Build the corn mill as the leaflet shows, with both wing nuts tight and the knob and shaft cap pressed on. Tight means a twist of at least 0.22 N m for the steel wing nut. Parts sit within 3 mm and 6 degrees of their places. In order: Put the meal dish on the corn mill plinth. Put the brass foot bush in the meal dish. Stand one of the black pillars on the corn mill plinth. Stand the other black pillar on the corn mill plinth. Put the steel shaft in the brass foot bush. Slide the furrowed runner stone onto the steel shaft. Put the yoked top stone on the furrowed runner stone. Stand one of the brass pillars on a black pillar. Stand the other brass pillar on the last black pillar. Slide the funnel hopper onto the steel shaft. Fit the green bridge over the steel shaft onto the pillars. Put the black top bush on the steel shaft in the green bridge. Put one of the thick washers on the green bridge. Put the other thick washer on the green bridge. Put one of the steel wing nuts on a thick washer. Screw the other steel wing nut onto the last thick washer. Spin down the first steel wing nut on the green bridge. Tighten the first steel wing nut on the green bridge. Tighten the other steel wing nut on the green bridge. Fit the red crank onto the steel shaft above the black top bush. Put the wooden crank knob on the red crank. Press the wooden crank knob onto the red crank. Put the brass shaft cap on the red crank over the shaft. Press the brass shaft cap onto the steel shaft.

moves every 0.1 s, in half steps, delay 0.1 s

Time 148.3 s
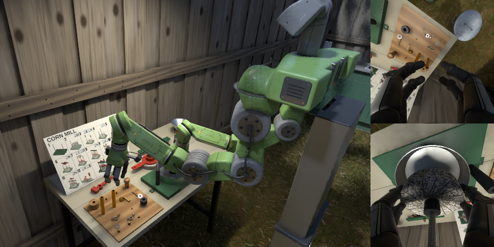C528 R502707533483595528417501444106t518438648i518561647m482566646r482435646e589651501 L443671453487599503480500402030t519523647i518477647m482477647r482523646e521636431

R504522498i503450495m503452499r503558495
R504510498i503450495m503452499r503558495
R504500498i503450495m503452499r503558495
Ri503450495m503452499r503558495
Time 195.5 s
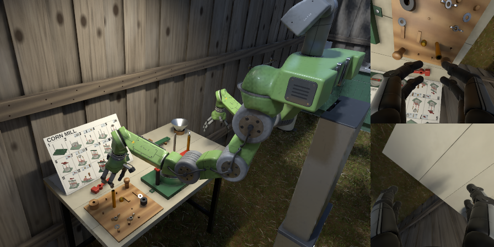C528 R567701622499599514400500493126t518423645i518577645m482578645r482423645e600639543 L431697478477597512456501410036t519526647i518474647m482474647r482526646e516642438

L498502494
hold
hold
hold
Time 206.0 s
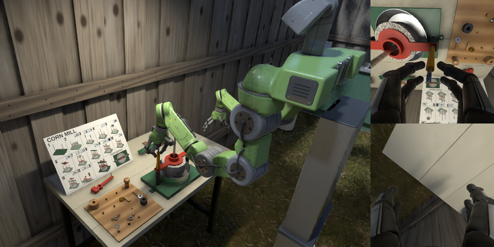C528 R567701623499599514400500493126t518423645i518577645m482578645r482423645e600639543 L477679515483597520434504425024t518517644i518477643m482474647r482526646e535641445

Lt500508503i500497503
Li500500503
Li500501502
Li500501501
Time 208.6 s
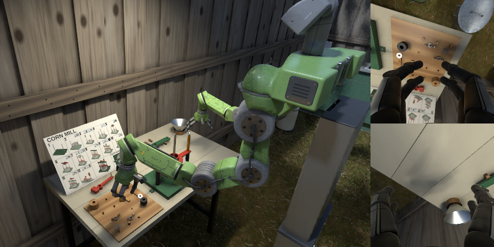C528 R539701620498597525400500493126t518416641i518584641m482584641r482416641e586635542 L449696456488599508454501411036t518526646i518474646m482474647r482526646e529646427

L494512482
L500502494
hold
hold
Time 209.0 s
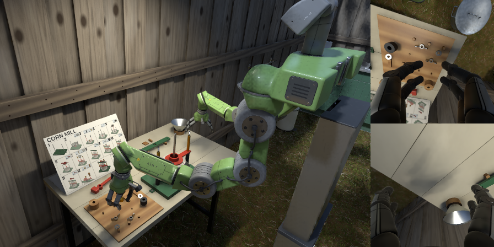C528 R539701620498597525400500493126t518416641i518584641m482584641r482416641e586635542 L446700451488599507455501411036t518526646i518474646m482474647r482526646e528646426

hold
hold
hold
L502498502
hold
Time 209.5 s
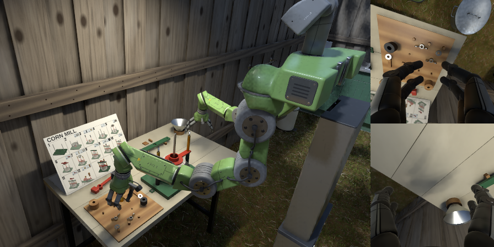C528 R539701620498597525400500493126t518416641i518584641m482584641r482416641e586635542 L446700451488599506455500411036t518526646i518474646m482474647r482526646e528646426

hold
hold
B502500500
B508498500
B518496500
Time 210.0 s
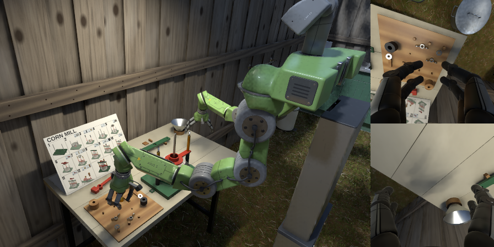C528 R539701620498597525400500493126t518416641i518584641m482584641r482416641e586635542 L446700451488599507455500411036t518526646i518474646m482474647r482526646e528646426

B527494500
B535493499
B542491499
B546490500
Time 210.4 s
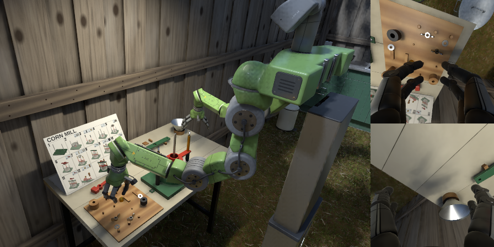C528 R531701630498597526400500493126t518416641i518584641m482584641r482416641e579634551 L438700462488599507455501411036t518526646i518474646m482474647r482526646e521646435

B549489500
R504496498 B549489500
B548490499
B545490499
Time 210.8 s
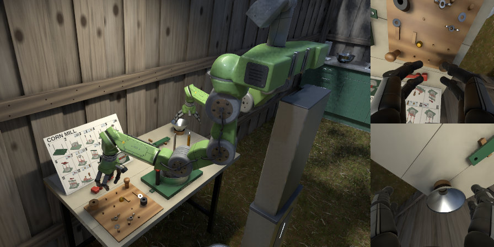C528 R518701648499597525400500493126t518416641i518584641m482584641r482416641e567634568 L426700480488599506455500411036t518526646i518474646m482474647r482526646e509646452

B541491500
B534493500
B527495500
B518496500
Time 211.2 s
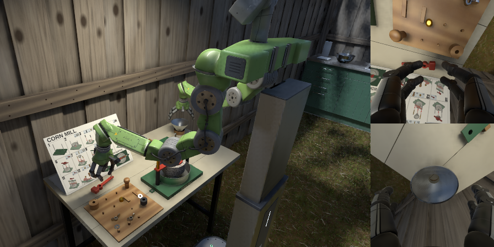C528 R509701662499597525400500493126t518416641i518584641m482584641r482416641e557635582 L416700494488599506455500411036t518526646i518474646m482474647r482526646e498646467

hold
hold
hold
hold
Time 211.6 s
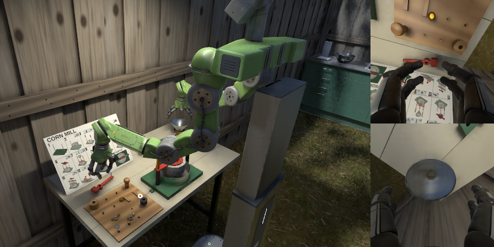C528 R507701665498597525400500493126t518416641i518584641m482584641r482416641e554635586 L414700496488599506455500411036t518526646i518474646m482474647r482526646e496646471

hold
hold
hold
hold
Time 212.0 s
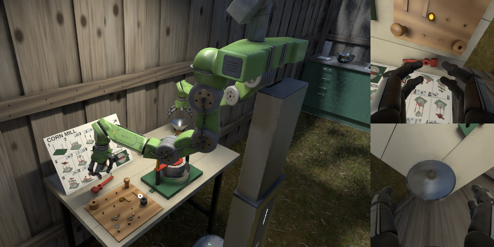C528 R507701665499597525400500493126t518416641i518584641m482584641r482416641e554634586 L414700496488599506455500411036t518526646i518474646m482474647r482526646e495646471

hold
hold
R508498498
R510502500502502502500
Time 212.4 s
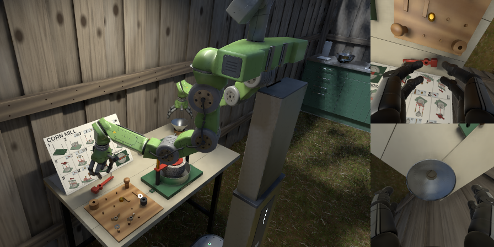C528 R507701664498597525400500493126t518416641i518584641m482584641r482416641e554635586 L414700496488599507455500411036t518526646i518474646m482474647r482526646e496646471

hold
R502500500500500500500
hold
hold
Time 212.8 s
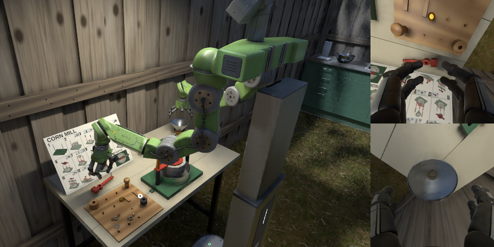C528 R508701665498597526400500494126t518416641i518584641m482584641r482416641e555635586 L414700496488599506455500411036t518526646i518474646m482474647r482526646e496646471

R504496498
hold
hold
hold
R500520498
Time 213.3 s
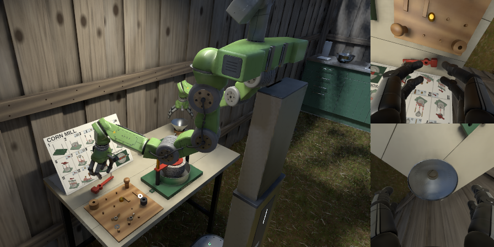C528 R508701665498597526400500494126t518416641i518584641m482584641r482416641e555635586 L414700496488599507455500411036t518526646i518474646m482474647r482526646e496646471

R500542500
R500546500
R500540500
R502532498
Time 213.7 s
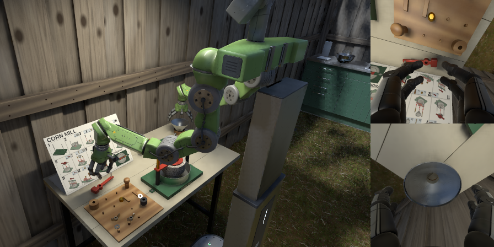C528 R508708665499597526400500494126t518416641i518584641m482584641r482416641e554635587 L414700496488599507455500411036t518526646i518474646m482474647r482526646e496646471

R502524498
R502512496
R502502498
hold
